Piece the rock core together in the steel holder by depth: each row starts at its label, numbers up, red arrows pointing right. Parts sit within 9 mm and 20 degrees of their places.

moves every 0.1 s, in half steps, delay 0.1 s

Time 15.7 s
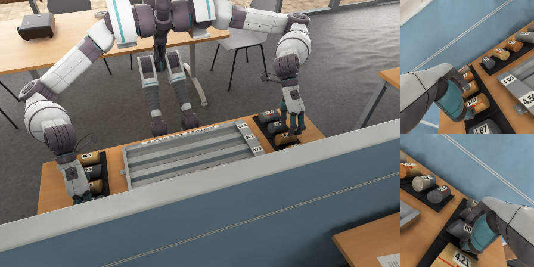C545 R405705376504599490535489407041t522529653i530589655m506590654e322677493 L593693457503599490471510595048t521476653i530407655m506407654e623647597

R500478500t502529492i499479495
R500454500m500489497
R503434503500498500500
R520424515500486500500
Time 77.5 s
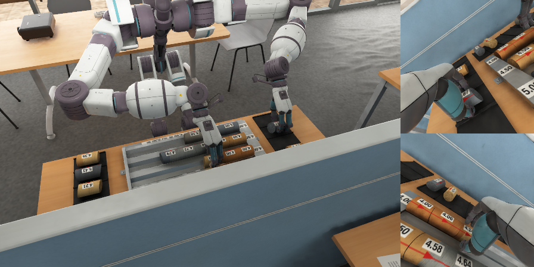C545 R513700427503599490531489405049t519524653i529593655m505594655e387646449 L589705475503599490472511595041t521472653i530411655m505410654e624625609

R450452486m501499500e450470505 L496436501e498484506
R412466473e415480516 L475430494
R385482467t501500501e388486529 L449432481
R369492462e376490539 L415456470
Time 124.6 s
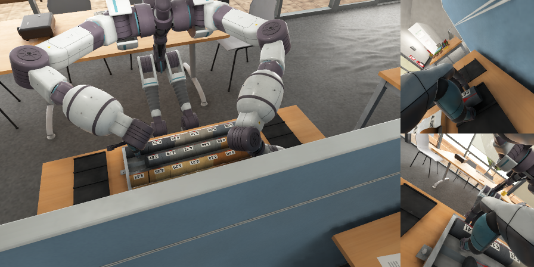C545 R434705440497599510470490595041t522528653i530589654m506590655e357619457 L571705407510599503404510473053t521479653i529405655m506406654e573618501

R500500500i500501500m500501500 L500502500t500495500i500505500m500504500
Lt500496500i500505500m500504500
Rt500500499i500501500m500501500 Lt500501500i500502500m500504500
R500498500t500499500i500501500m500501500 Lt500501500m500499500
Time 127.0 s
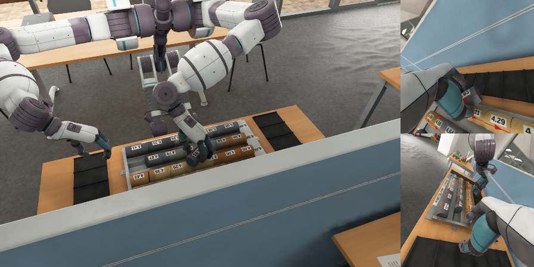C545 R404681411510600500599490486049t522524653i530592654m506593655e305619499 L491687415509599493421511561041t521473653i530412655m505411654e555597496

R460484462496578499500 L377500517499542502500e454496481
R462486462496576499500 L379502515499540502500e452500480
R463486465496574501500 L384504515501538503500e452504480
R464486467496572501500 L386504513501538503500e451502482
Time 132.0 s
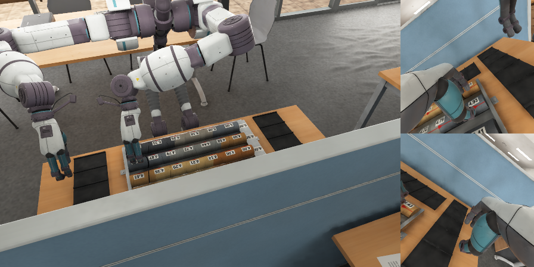C545 R388677395504599491531490406049t522524653i530592654m506593655e299624509 L439692421503599490469510595049t521477653i530408655m506407654e534605485

Rt500493500i500508500m500507499 L553486513t500507501i500492500m500492501e549482518
Rt500490500i500511500m500510500 L592480522t500510500i500489500m500489500e586478532
R502498501t500489500i500511500m500511500 L618480530t500511500i500489500m500489500e611476547
Rt500488500i499511500m500511500 L632482533500500500500t500512500i500488500m500489500e620476558
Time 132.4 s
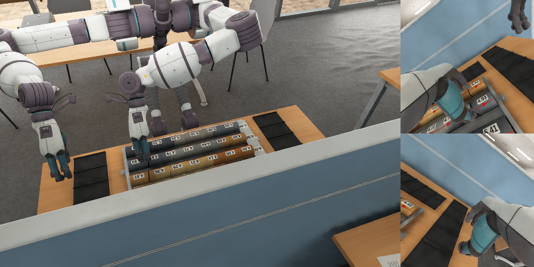C545 R388677395504599490531490406065t521516653i530601655m506601654e299624509 L452689424503599490469511594066t521485653i530399655m506398655e551601492

Rt500488500i499511500m500511500 L632486535t500512500i500489500m500489500e621480567
Rt500488500i500511500m500511500 L630484534t500512500i500489500m500489500e619484574
Rt500488500i500511500m500511500 L628484533t500512500i500489500m500489500e614486581
Rt500488500i500511500m500511500 L630484532t500511500i499491500m500489500e610488588
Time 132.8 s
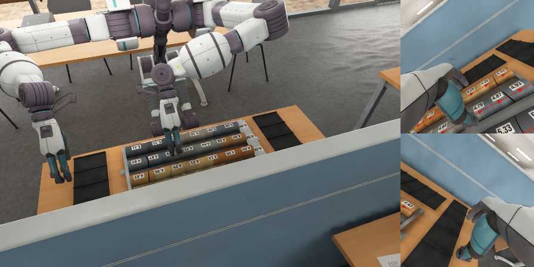C545 R388677395504599490531490406093t521502653i530615655m506615654e299625509 L480685431503599489469511595094t521500654i530385655m506385655e576598508

Rt500489500i500510500m500511500 L632486533t500511499i500489499m500489500e602498592
Rt500491499m500511500 L631486532t500508498i500491498m500490499e598498599
Rt500494499i500506499m500507500 L630488534i500494499e595500609
L630488534e585506612
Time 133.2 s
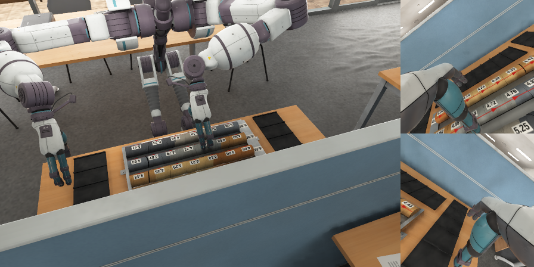C545 R388677395504599490531490406119t521488652i530627655m506628655e299624509 L508682439503599490469511595119t521512652i530372654m506371654e597597529

L630488534m500499500e578510616
L630488534e572514620
L631488532e563518622
L631490532e555524621
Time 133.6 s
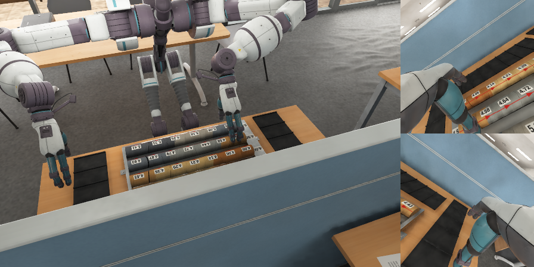C545 R388677395504599490531490406119t521486652i530629654m506630655e299624509 L536680446503599490469510595119t521513652i530370654m506369654e613601555

L631492532e547526620
L631490532e541540619
L630492534498498499500e536556617
L630494532e527550612
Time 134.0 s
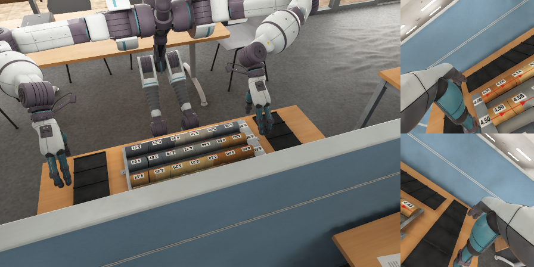C545 R388677395504599490531490406119t521486652i530629654m506630655e299624509 L564678454503599490469510595119t521513652i530370654m506369654e622609581

L629494531e516536600
L615496529e509530583
L595498525e504524564
L570504519e502518545
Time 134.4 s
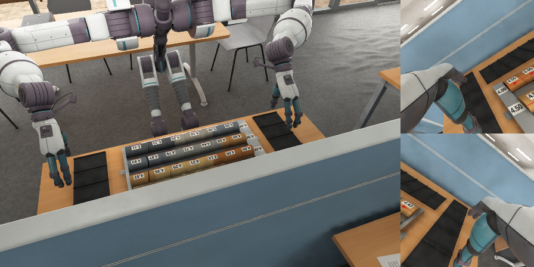C545 R388677395504599490531490406119t521486652i530629654m506630655e299624509 L589677460503599490469511594119t521513652i530370654m506369654e624616599

L547504511e501508530
L522504505e500502513
L506502500e501502504
hold
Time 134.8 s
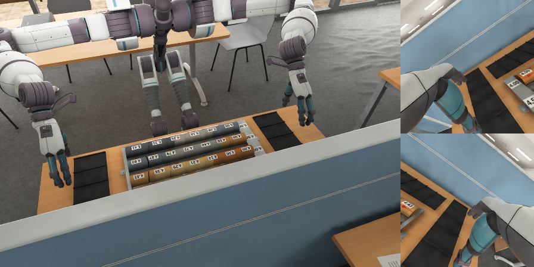C545 R388677395504599490531490406119t521486652i530629654m506630655e299624509 L598678463503599490469511594119t521513652i530370654m506369654e624617603

hold
hold
hold
hold
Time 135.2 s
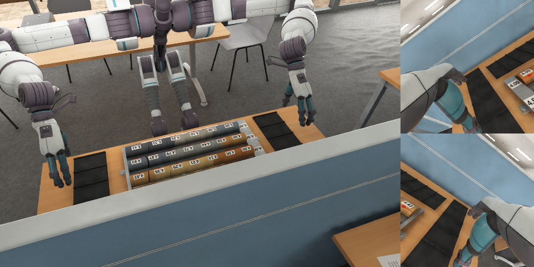C545 R388677395504599490531490406119t521486652i530629654m506630655e299624509 L598678463503599490469511594119t521513652i530370654m506369654e624617603

L500500500
hold
hold
hold
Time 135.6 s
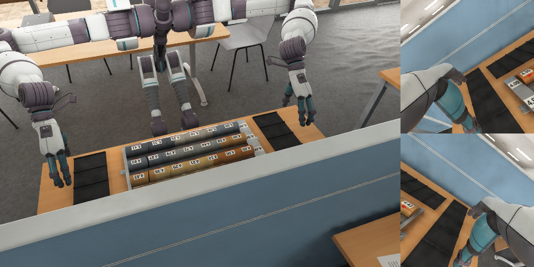C545 R388677395504599491531490406119t521486652i530629654m506630655e299624509 L598678463503599490469511594119t521513652i530370654m506369654e624617603

hold
hold
hold
hold
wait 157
done
